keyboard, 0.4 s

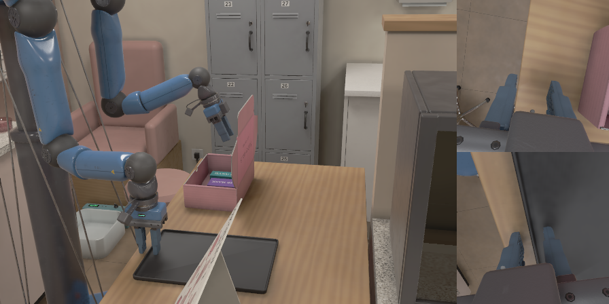R -225 712 1120, 0 100 0, 98 0 -22, 27. L -25 627 1696, 40 91 -10, -24 0 -97, 40. Base. Camera 730, -1 38 93, 100 3 0

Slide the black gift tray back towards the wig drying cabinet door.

R> x4
